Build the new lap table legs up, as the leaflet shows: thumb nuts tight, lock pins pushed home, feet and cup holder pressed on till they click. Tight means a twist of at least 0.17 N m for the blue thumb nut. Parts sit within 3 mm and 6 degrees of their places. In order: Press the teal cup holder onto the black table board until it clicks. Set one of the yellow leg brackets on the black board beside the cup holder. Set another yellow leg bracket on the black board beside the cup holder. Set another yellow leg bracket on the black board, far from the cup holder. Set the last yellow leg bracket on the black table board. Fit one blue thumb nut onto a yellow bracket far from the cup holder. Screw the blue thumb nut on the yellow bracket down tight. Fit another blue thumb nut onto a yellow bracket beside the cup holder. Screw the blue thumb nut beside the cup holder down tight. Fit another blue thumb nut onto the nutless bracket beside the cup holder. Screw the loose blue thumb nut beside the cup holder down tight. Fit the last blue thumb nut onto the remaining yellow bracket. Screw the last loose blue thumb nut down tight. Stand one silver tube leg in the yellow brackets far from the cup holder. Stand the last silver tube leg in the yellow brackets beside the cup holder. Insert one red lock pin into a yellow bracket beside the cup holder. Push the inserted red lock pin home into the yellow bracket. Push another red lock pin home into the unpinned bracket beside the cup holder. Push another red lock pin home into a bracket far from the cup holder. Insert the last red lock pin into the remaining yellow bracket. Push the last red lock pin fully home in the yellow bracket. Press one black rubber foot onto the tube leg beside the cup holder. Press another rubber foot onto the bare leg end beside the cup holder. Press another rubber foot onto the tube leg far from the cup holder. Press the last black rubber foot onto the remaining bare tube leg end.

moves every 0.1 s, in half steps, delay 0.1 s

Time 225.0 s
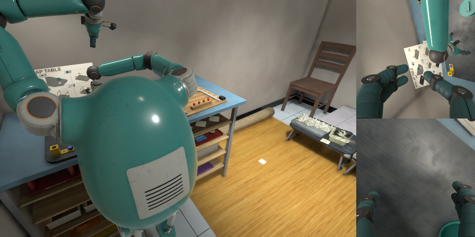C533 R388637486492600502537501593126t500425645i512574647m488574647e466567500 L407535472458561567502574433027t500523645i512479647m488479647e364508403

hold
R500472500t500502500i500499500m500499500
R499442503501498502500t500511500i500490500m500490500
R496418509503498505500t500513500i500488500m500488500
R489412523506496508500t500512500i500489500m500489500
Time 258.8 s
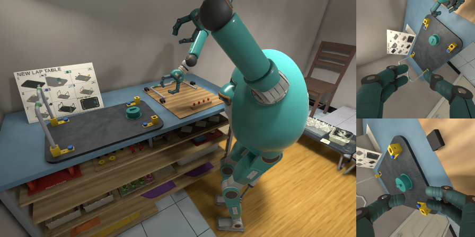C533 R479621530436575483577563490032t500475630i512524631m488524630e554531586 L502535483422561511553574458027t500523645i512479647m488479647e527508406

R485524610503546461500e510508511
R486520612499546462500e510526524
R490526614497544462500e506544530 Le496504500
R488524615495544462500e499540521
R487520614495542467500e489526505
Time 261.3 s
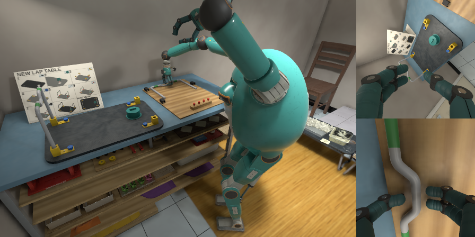C533 R477649613500600502557501418032t500475630i512524631m488524630e543564590 L502535483422562511553574458027t500523645i512479647m488479647e526508406

R500500500
hold
Rt500503500i500497500m500498500
Rt500506500i500495500m500495500
Ri500495500
Ri500495500m500495500
Rt500502500i500495500m500495500
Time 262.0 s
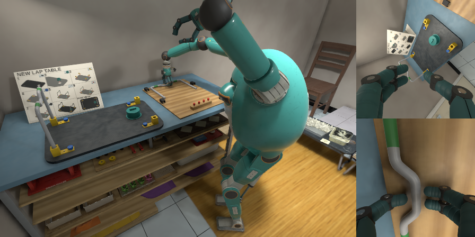C533 R476649613500600502557502418023t500480630i512519631m488520630e543564590 L502535483422562511553574458027t500523645i512479647m488479647e526508406

Rt500502500i500495500m500495500
Rt500503500i500495500m500495500
Rt500503500i500495500m500495500
Rt500504500i500500499m500495500
Rt500504500i500501500m500495500
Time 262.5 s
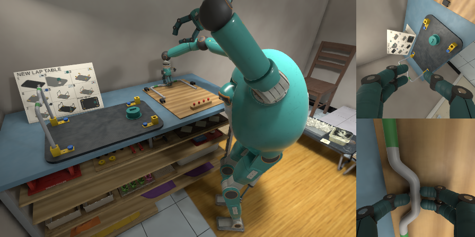C533 R476649613500600502557502418013t500483630i512513631m488514631e543564590 L502535483422562511553574458027t500523645i512479647m488479647e526508406

Rt500501498i500498499m500499499
Rt500508494i500491496m500493495
Rt500514489i500486492m500487491
Rt500517488i500485491m500485490
Rm500486492
Rt500517488i500484491m500484491
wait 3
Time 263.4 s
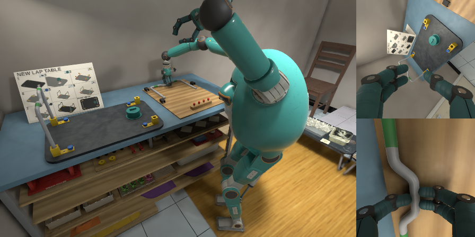C533 R476649613499600502557502418010t500485629i512512630m488512630e543564590 L502535483422561511553574458027t500523645i512479647m488479647e526508406

R500478500510500506500
R502454499521500514500e536430518
R503434496530500521500e549420523
R504430496534502523500e554438524
R503426496535500525500e556452523
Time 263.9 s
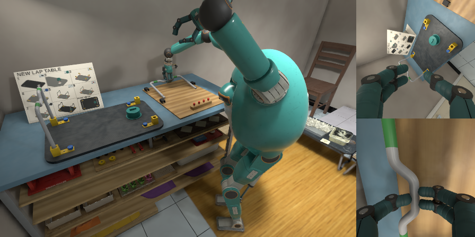C533 R477637614486596522555527421010t500485629i512512631m488512631e553550595 L502535483422562511553574458027t500523645i512479647m488479647e526509406

R499424498535500525500e547456514
R501430497537500524500e540474514
R501428497537500524500e536484514
R502432499537502526500
R502434499537502526500
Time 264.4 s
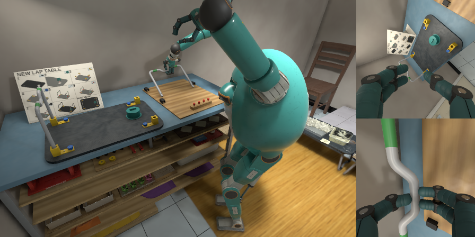C533 R476619613466580550546560435009t500485629i512512631m488512631e563543598 L501535483422562511553574458027t500523645i512479647m488479647e527508406

R500434500537500526500
R500438500537500524500
R500444500537500524500
R499446498537500526500
R502448499537500526500
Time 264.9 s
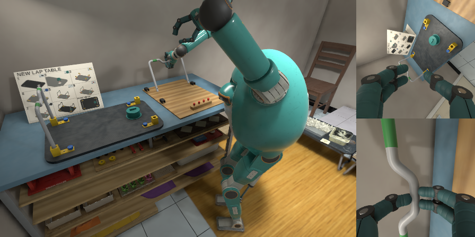C533 R476600614449543574525590465010t500485629i512512631m488512631e567541599 L502535483422562511553574458027t500523645i512479647m488479647e526508406

R502450499537502526500e491512500
R500454500537502526500
R499458498537500524500
R496454487530498521500
R493456468521492514500
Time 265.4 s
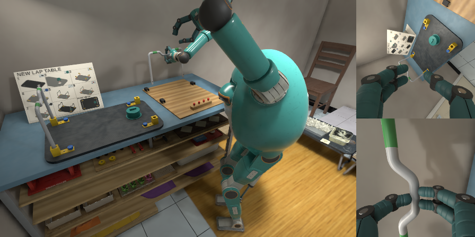C533 R476586613443505582503600496010t500485629i512512631m488512631e563543598 L501535483422562511553574458027t500523645i512479647m488479647e526509406

R485458438511482508500
R479462412504472503500t500517489i500483489m500484489
R475468396500464500500e498482492
R473472393500458500500e500478491
R473478395500456500500
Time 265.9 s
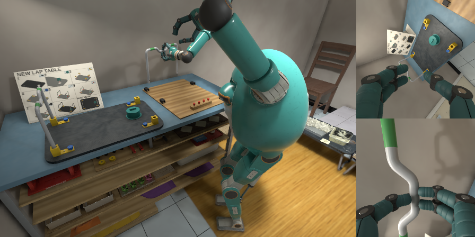C533 R469576589423499563499600501009t500485629i512511631m488511630e563539596 L502535483422561511553574458027t500523645i512479647m488479647e526508406

R474486399500456500500
R476490402500454500500
R475492405500454500500
R476496407500454500500e499496498
R474498408500454500500e492496493
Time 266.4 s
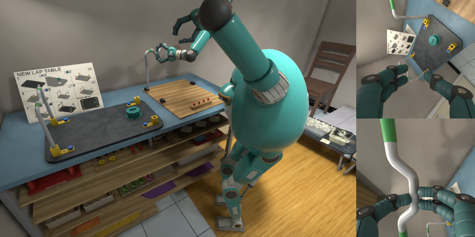C533 R462574561403499526499600500009t500486629i512511630m488511630e562538596 L502535483422561511553574458027t500523645i512479647m488479647e526508406

R474500408500454500500e490500494
R473504406500454500500e482506491
R473504404501454502500e477506489
R472510402500454500500e467512483
R469516397500454500500e459516480
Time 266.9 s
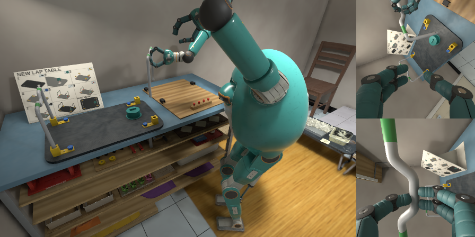C533 R455576533401499483499600500009t500486629i512511630m488511630e556540592 L502535483422562511553574458027t500523645i512479647m488479647e526509406

R469518397500456500500e451522473
R470530399500460500500e446532471
R473528404500466500500e446532467
R479532426500476500500e454530469
R485528452500486500500
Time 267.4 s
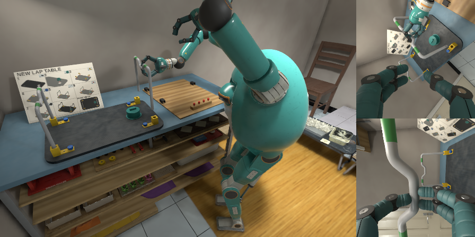C533 R448583506413499451499600500009t500486629i512511630m488511630e542547585 L501535483422562511553574458027t500523645i512479647m488479647e526509406

R491516478
R497506495
hold
hold
R505508497502496499500
R512518496504494500500
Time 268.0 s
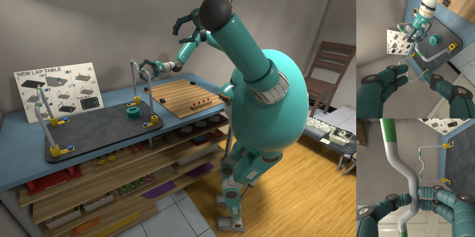C533 R447585503414499449499600500009t500485630i512511630m488511630e540549583 L502535483422561511553574458027t500523645i512479647m488479647e526509406

R511520499
R504516500
R500514500
R499514498
R500516500
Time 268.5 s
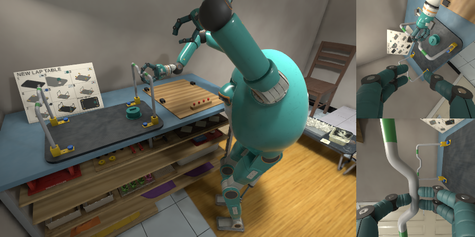C533 R448590503415500447499600501009t500485630i512511630m488512630e539552584 L501535483422562511553574458027t500523645i512479647m488479647e526509406

R500516500
R500510500
hold
hold
R500512500
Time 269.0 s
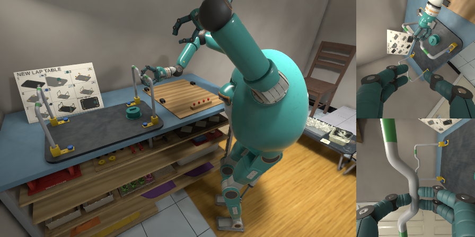C533 R448593503415500447499600501009t500485630i512511630m488511630e539554584 L501535483422562511553574458027t500523645i512479647m488479647e526509406

R500528500
R500534500
R498528501
R500516500
hold
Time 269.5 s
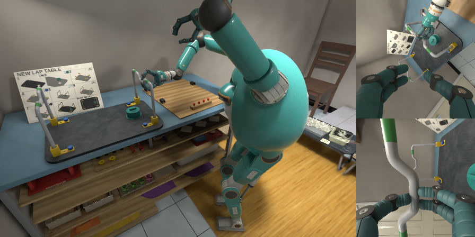C533 R448600503415500447499600501009t500485630i512511630m488511630e537558583 L501535483422562511553574458027t500523645i512479647m488479647e526509406

hold
Rm500485491
R500504500t500513492i500487492m500488494
Rt500505498i500495498m500496498
R500502500t500499500i500501500m500501500
R500500500t500498500i500502500m500503500
Rt500497499i500504500m500504500
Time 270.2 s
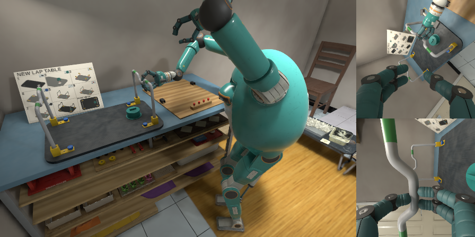C533 R448600503415500447499600501011t500484630i512512631m488511630e537559583 L502535483422562511553574458027t500523645i512479647m488479647e526509406

R500498500t500496499i500505500m500505500
R503496501t500488499i500513500m500512500e502490499
R513496509t500490500m500511500e508490507
R526500516t500493500m500509500e518492518
R536502522t500498500
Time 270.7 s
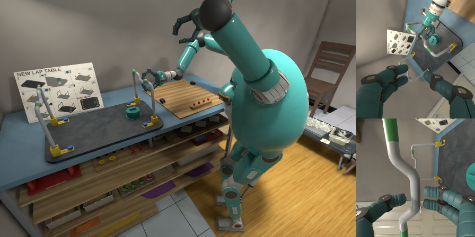C533 R450600504415500447499600501033t500473630i512523631m488523630e539557585 L501535483422562511553574458027t500523645i512479647m488479647e526509406

R538498523
R537502524t500501500
R533500522
R520500513
hold
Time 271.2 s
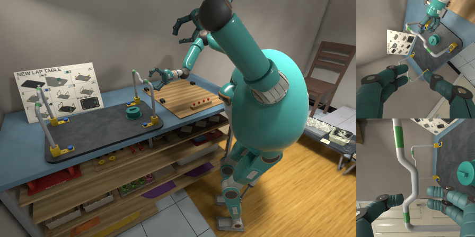C533 R460600510415500447499600501036t500473629i512526631m488526630e546556591 L502535483422562511553574458027t500523645i512479647m488479647e526509406

hold
hold
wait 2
Rt500494506i500506506m500506506
Rt500482514i500521514m500521514
Rt500464517i500537517m500537517
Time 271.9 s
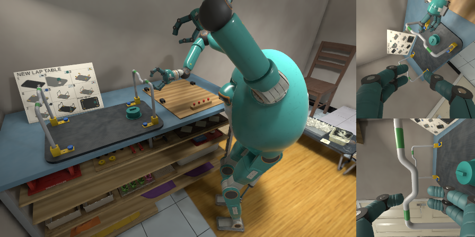C533 R460600510415500447499600501048t500467635i512532637m488532637e546556591 L502535483422562511553574458027t500523645i512479647m488479647e526509406

Rt500462511i500541510m500541510
Rt500473504
Rt500483499i500514499m500515499
hold
hold
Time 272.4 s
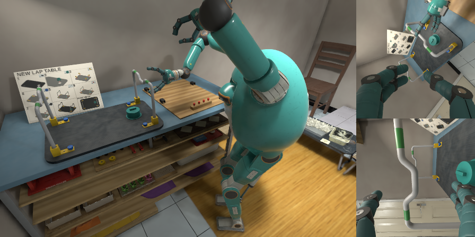C533 R460600510415500447499600501126t500426646i512574647m488574647e546556591 L502535483422561511553574458027t500523645i512479647m488479647e526508406

R501518502494498483500t500504499i500496500m500495500
R502536504487498464500t500512500i500488500m500487500
R506542508480498447500e512482505
R513540507474498435500t500510499i500490499m500489499e517474507
R521528510472502429500t500507499i500490499m500489499e521470507
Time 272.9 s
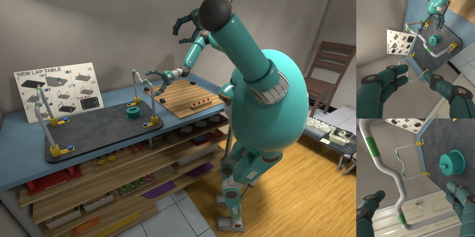C533 R462609511420523444536592487107t500437646i512562647m488561647e548553592 L501535483422562511553574458027t500523645i512479647m488479647e526509406

R528514511469506428500t500506500i500489500m500488500e526458507
R535506512471508427500t500505500i500488500m500487500
R538500510472510429500t500506500i500488500m500487500
R543498510473512428500t500507500i500488500m500488500
R549500509473514428500t500508500i500488500m500488500
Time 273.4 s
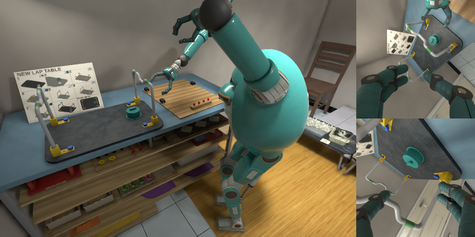C533 R472611515442555440581543461081t500446646i512545647m488543646e555540592 L502535483422562511553574458027t500523645i512479647m488479647e526509406

R553498507476518429500t500509500i500488500m500488500
R555500508478520428500t500509500i500488500m500488500
R558498509480520427500t500509500i500488500m500488500e509456478
R563500509480520427500t500509500i500488500m500488500e510480493
R564502508482522428500t500511500i500489500m500495500e511502508
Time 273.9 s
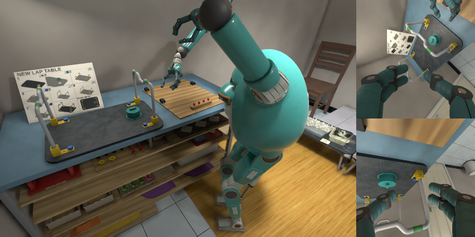C533 R489611517473570434578475442051t500459646i512528647m488527646e558528587 L502535483422562511553574458027t500523645i512479647m488479647e526509406

R564502508484522428500t500512500i500495500m500495500e510514515
R564502508486522427500t500512500i500496500m500497500e508524521
R564502508487522424500t500512500e505534524
R563500509489522425500t500507498i500492498m500493498e506534526
R563504509491522424500t500503500i500499500m500499500e504542527
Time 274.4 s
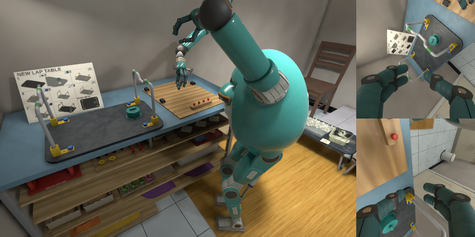C533 R507611519506568427528428436028t500476646i512520646m488521646e561534593 L502535483422562511553574458027t500523645i512479647m488479647e526509406

R563502509494520425500t500507498i500496499m500496499e504540522 Le504496498
R561504510494518425500t500515495i500492497m500491497e498534514
R556502510496516424500t500501501i500502501m500502501e491522504
R555518513497514421500i500504501e486536507
R547526514498512425500t500492503
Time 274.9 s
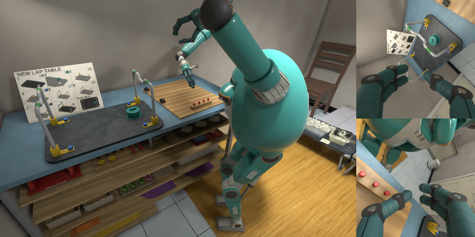C533 R525612522536548420462429440019t500481645i512517646m488518646e560544597 L502535483422562511553574458027t500523645i512479647m488479647e527508406

R545542518499508427500e470548499
R534564514500504442500e465560497
R521582510501502462500
R509578504501502479500
R503562501
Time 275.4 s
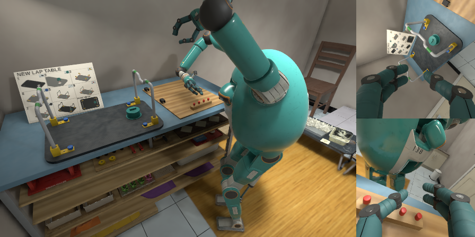C533 R533629525550528418431455443026t500478646i512521646m488521647e551559595 L501535483422562511553574458027t500523645i512479647m488479647e527508406

R502536499
hold
hold
hold
R501514502502498499500t500503499i500499499m500498499
R501530502t500509497i500494498m500493498
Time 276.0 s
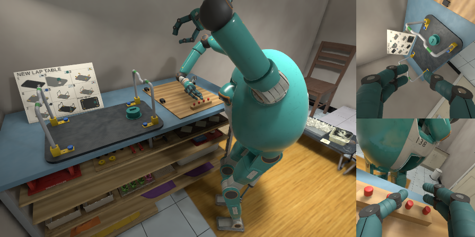C533 R533634525550528418431455443026t500478646i512521646m488521647e549562594 L502535483422561511553574458027t500523645i512479647m488479647e527508406

R501532502502498499500t500503499i500498499m500497499
R500526500t500509497i500493498m500492498
R500516500t500497501i500501501m500502501
Rt500503500i500498500m500498500
Rt500495503i500503502m500504502
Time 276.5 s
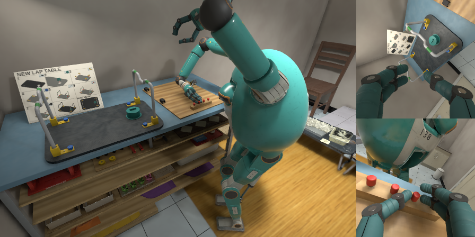C533 R533640525551529419432456441012t500485643i512515645m488514645e547566593 L501535483422562511553574458027t500523645i512479647m488479647e527508406

Rt500497502
Rt500501501i500499501m500498501
Rt500505500i500496500m500495500
hold
Ri500495500m500496500
Rt500502499i500498500m500497499
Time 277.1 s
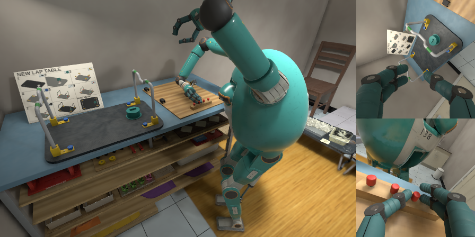C533 R533640525551529419432456441011t500486645i512514646m488513647e547566593 L502535483422562511553574458027t500523645i512479647m488479647e527508406

Rt500505498i500497499m500495498
Rt500508496i500495498m500493497
Ri500496498
Ri500496499
Rt500506498m500493497
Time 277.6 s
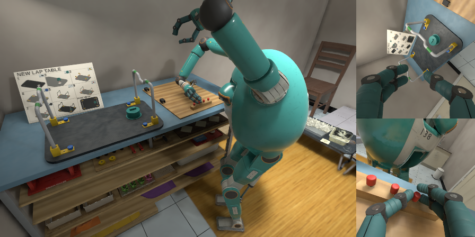C533 R533640525551529419432456441005t500489644i512509645m488513646e547566593 L502535483422562511553574458027t500523645i512479647m488479647e527508406

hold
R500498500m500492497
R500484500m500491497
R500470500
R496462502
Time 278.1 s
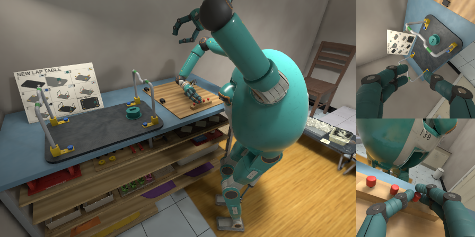C533 R533638525551529419432456441004t500489644i512507645m488513646e548564594 L501535483422562511553574458027t500523645i512479647m488479647e527508406

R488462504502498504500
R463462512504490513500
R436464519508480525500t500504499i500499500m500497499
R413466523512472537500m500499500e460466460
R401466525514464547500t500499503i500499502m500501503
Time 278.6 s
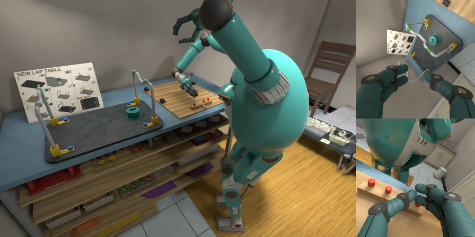C533 R523628528554540426445450433000t500495642i512507645m488505644e544556590 L502535483422561511553574458027t500523645i512479647m488479647e527508406

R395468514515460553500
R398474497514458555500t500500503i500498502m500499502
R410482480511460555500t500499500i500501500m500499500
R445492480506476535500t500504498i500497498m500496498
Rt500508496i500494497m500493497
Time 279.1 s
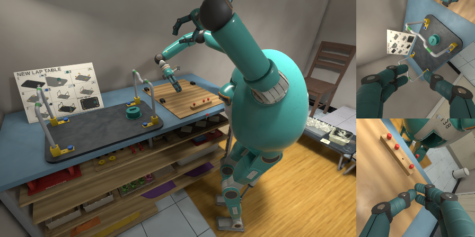C533 R497622529549573452499446416000t500494645i512506647m488506647e534549577 L501535483422562511553574458027t500523645i512479647m488479647e527508406

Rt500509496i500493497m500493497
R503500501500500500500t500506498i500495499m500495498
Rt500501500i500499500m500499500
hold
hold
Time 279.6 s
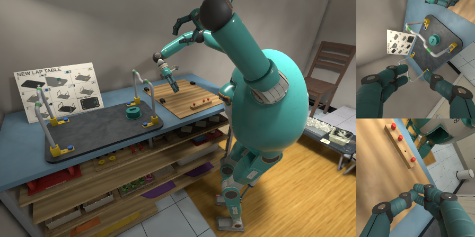C533 R496622529548574453501446416000t500496644i512504646m488504646e534549577 L502535483422562511553574458027t500523645i512479647m488479647e527508406

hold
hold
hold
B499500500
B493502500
